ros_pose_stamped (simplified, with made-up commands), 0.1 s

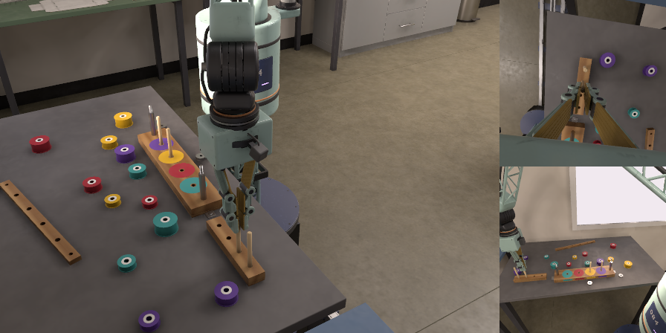R 782 -395 917, 0 0 -100, 2 -100 0, 9. Base. Camera 1492 -730 1574, -74 38 -56, 46 89 -1
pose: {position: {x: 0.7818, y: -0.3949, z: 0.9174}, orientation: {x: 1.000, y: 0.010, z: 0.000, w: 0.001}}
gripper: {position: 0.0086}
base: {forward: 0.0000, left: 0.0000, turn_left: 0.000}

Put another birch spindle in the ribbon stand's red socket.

pose: {position: {x: 0.7818, y: -0.3949, z: 0.9274}, orientation: {x: 1.000, y: 0.010, z: 0.001, w: 0.001}}
gripper: {position: 0.0000}
base: {forward: 0.0001, left: 0.0000, turn_left: 0.000}
